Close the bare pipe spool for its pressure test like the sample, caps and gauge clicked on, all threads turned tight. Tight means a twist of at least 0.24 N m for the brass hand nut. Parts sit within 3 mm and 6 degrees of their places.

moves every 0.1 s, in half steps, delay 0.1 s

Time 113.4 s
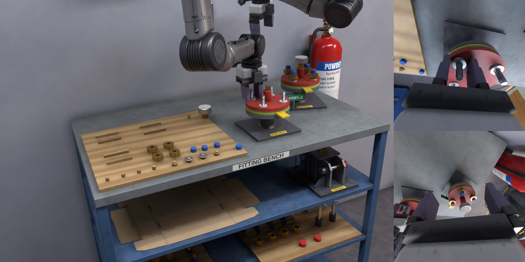C526 R560589654507599514561484578094e620564600 L540632579500600500593500537036e500571509

L499458496500500500503
L493430492
L484414482
L467426458
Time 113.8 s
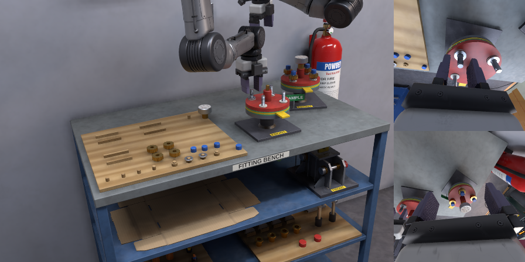C526 R560589654507599514561484578094e620564600 L540625578500600500593500537036e500571507

L453456435
L443498422e440484427
L439530419
L440548421
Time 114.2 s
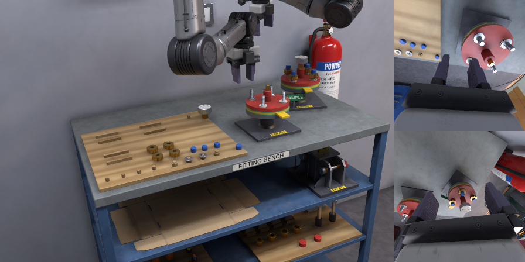C526 R560589654507599514561484578094e620564600 L531613566500600500593500537039e491569494

L442554420
L443554422
L441552423
L443552422
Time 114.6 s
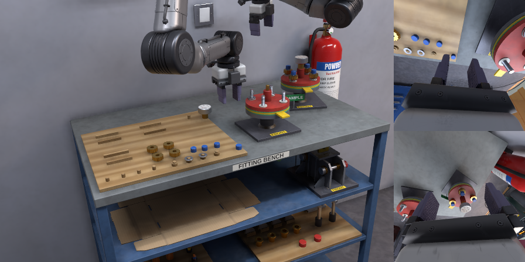C526 R560589654507599514561484578094e620564600 L518624549500600500593500537039e478562478

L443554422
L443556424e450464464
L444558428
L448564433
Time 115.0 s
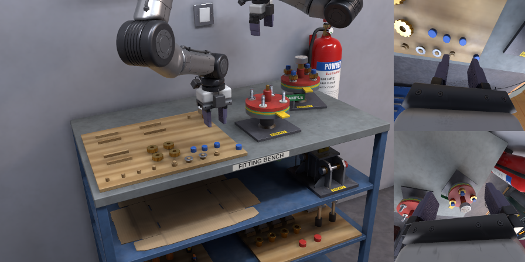C526 R560589654507599514561484578094e620564600 L505636532500600500593500537039e468554468

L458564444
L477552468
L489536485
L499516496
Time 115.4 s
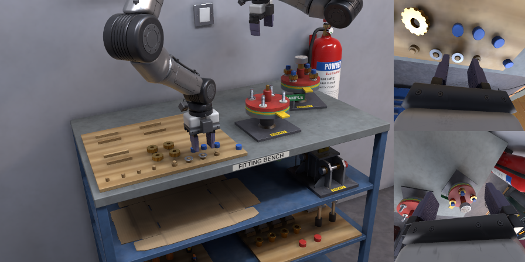C526 R560589654507599514561484578094e620564600 L496648520500600500593500537039e464551466

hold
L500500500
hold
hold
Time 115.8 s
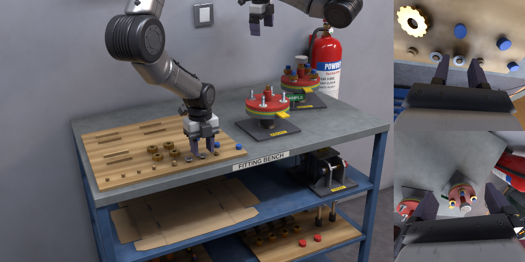C526 R560589654507599514561484578094e620564600 L496651519500600500593500537039e464551466

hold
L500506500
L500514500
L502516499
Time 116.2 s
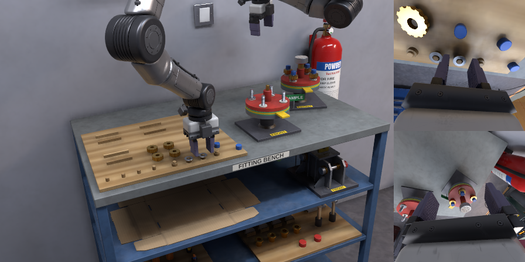C526 R560589654507599514561484578094e620564600 L496651519500600500593500537039e464552466

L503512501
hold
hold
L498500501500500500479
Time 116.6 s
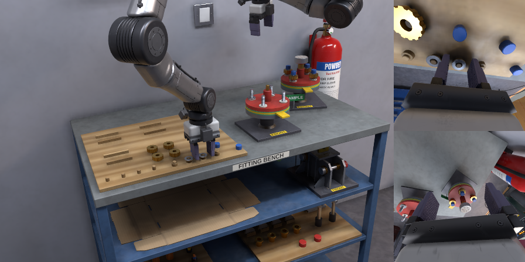C526 R560589654507599514561484578094e620564600 L496654520500600500593500537039e465553467

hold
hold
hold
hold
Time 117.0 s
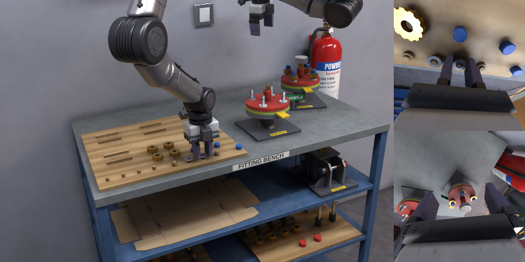C526 R560589654507599514561484578094e620564600 L496654520500600500593500537027e465553467

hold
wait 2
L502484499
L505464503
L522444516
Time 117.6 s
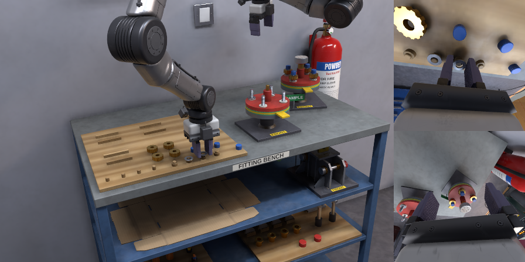C526 R560589654507599514561484578094e620564600 L496651520500600500593500537026e465552467

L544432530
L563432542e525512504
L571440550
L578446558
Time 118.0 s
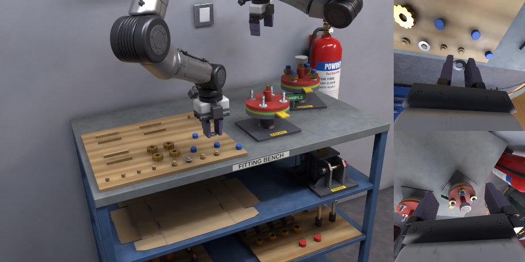C526 R560589654507599514561484578094e620564600 L506637526500600500593500537026e467552465

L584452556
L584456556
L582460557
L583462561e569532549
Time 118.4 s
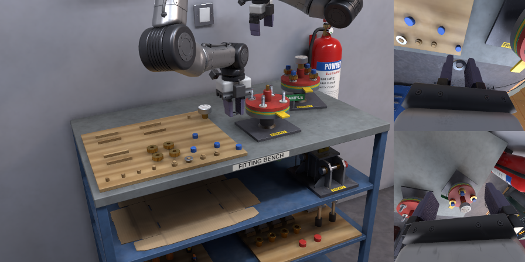C526 R560589654507599514561484578094e620564600 L524627539500600500593500537026e481559470

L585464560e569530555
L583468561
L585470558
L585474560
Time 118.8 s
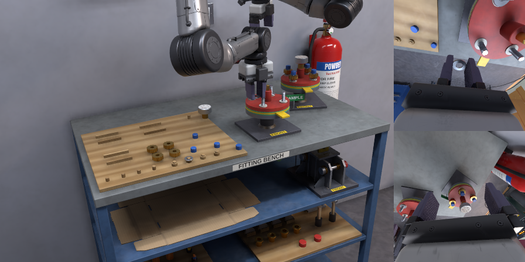C526 R560589654507599514561484578094e620564600 L540620550500600500593500537026e497565482

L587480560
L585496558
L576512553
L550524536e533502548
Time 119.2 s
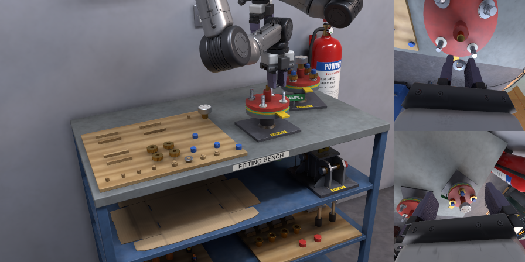C526 R560589654508599514561484578094e620564600 L561617565500600500593500537026e514567495

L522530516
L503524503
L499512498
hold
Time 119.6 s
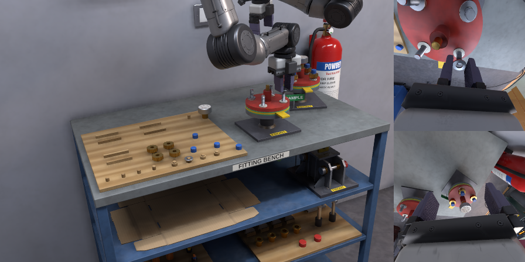C526 R560589654507599514561484578094e620564600 L566622568500600500593500537026e518568502

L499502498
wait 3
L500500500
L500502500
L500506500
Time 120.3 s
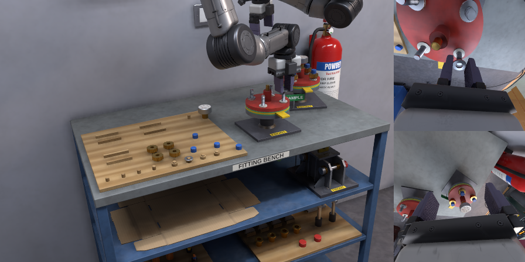C526 R560589654507599514561484578094e620564600 L566623568500600500593500537026e518568502

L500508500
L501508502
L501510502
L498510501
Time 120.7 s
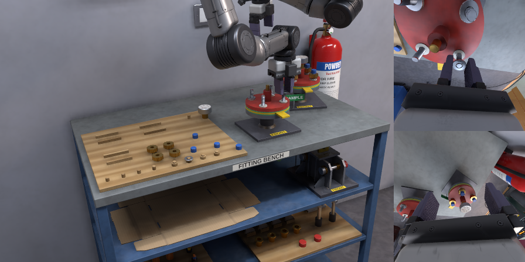C526 R560589654507599514561484578094e620564600 L566624568500600500593500537026e518568502

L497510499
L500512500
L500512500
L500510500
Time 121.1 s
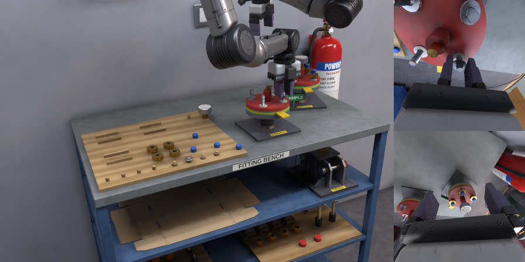C526 R560589654507599514561484578094e620564600 L566627568500600500593500537026e518568503

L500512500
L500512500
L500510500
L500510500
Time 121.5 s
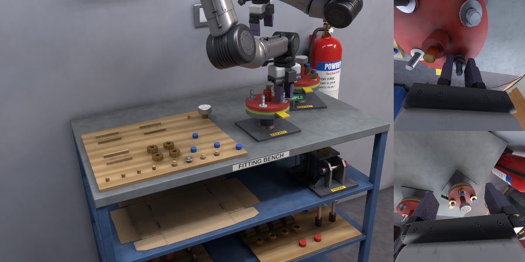C526 R560589654507599514561484578094e620564600 L566629568500600500593500537026e518568503

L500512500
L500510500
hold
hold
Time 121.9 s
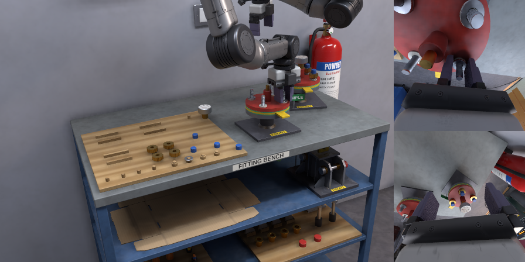C526 R560589654507599514561484578094e620564600 L566632568500600500593500537026e518568504

L500500500500500500510
hold
hold
hold
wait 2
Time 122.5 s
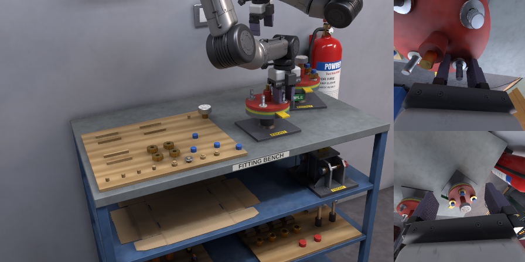C526 R560589654507599514561484578094e620564600 L566632568500600500593500537036e518568504

hold
L500488500
L498472501
L494444496500502500503
L487418492
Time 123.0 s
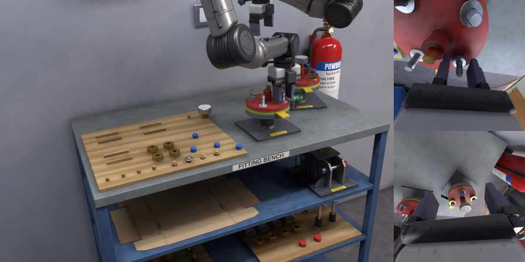C526 R560589654507599514561484578094e620564600 L566629568500600500593500537036e518568503

L470412478e480498466
L449422466e465500457
L427450453e448498446
L416480444e435494437
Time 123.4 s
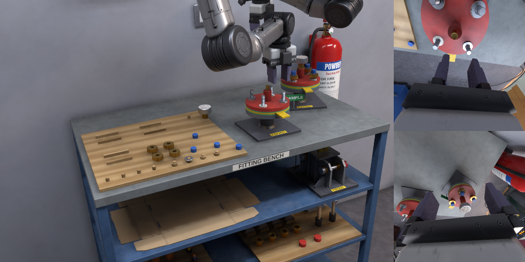C526 R560589654507599514561484578094e620564600 L559611564500600500593499537039e514567495

L411506441e424488435
L411522441e420484436
L413534442e419480440
L416542444e419476447
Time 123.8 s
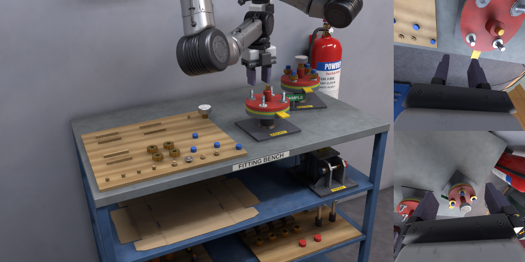C526 R560589654507599514561484578094e620564600 L540611552500600500593500537039e498565482

L417546446e421470453
L417548447e425468458
L419548447e428466461
L418548445e431464464
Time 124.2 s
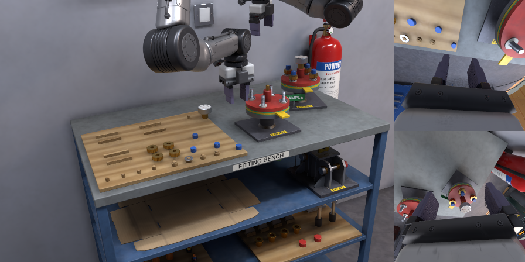C526 R560589654507599514561484578094e620564600 L522620540500600500593500537039e481559471

L419548447e436462471
L419550447e439462476
L422554448e446466482
L422556450e452470489
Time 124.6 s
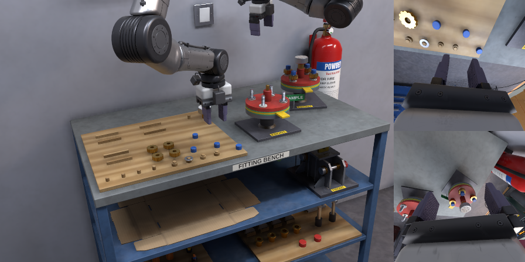C526 R560589654507599514561484578094e620564600 L504631528500600500593500537039e466551464

L427560453e460478494
L434564454e471486501
L453558467
L475544483
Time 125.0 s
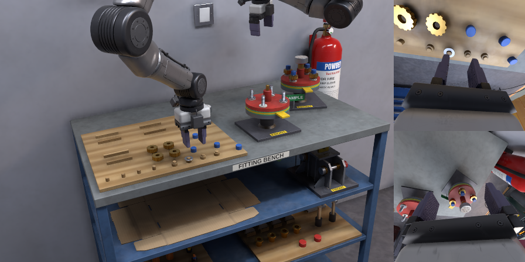C526 R560589654507599514561484578094e620564600 L488644517500600500593500537039e458546463

L492526496
hold
L500502500
hold
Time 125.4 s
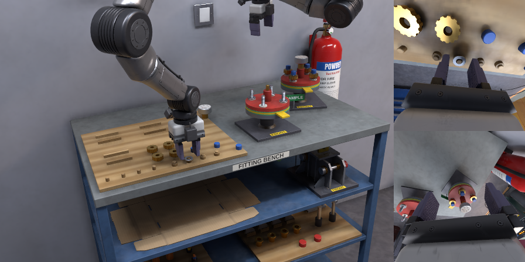C526 R560589654507599514561484578094e620564600 L485651515500600500593500537039e458547464

hold
L500504500
L500510500
L502514499
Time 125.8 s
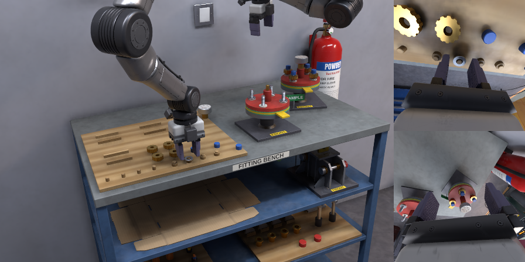C526 R560589654507599514561484578094e620564600 L485651515500600500593500537039e458547464

L501514497
L499508498
hold
L500500500500498500479
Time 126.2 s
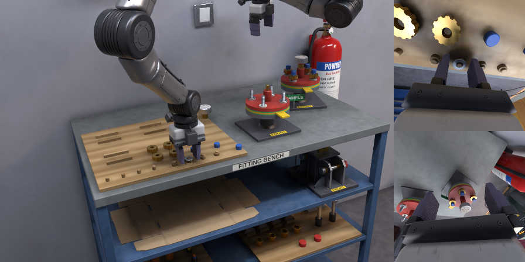C526 R560589654507599514561484578094e620564600 L485654515500600500593500537039e459548465

hold
hold
hold
hold
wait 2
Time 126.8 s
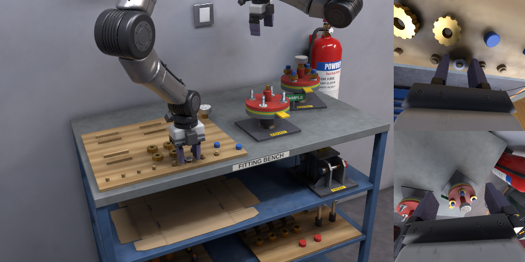C526 R560589654507599514561484578094e620564600 L485654515500600500593500537039e459548465

hold
hold
hold
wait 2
L501484502
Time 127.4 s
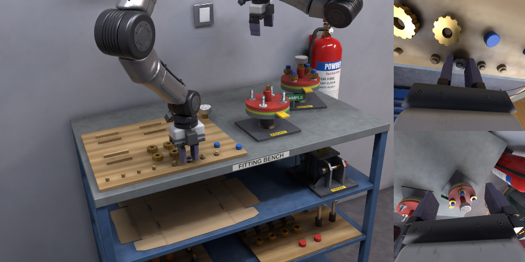C526 R560589654507599514561484578094e620564600 L485654515500600500593500537026e459548465

L506466506
L527448518
L550438536
L568440551
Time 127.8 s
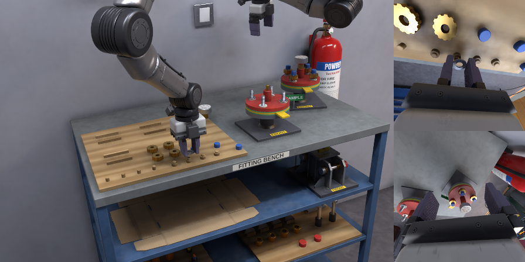C526 R560589654507599514561484578094e620564600 L487647517500600500593500537026e458547463

L576448557
L581452560e547536522
L581456560
L579460560
